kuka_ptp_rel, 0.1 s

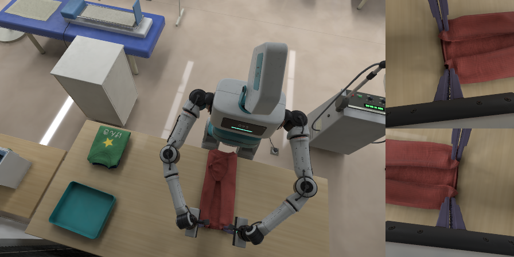R joints 75 16 -84 48 -82 76 -64, 579 -77 802, -10 34 -94, 99 7 -8, 4. L joints 84 17 -105 57 -66 63 -53, 570 58 802, -5 -34 -94, -99 -6 8, 3. Torso joints 348. Base. Camera 680 -133 2100, -45 -9 -89, -25 97 2

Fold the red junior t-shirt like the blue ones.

R: PTP_REL {A1 0.49, A2 3.00, A3 -0.22, A4 6.39, A5 -1.51, A6 -1.82, A7 3.17}
R: GRIP(0.0)
L: PTP_REL {A1 1.99, A2 2.19, A3 -1.12, A4 5.91, A5 -2.60, A6 -2.76, A7 4.01}
L: GRIP(2.5)
